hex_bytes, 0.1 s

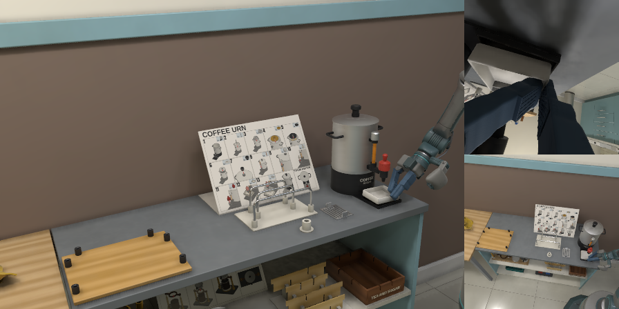R 532 692 1488, -67 67 -32, 46 4 -89, 2. Base. Camera 1550, -1 33 94, 100 4 0

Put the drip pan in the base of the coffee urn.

80F8137F5800800800FFF800800800
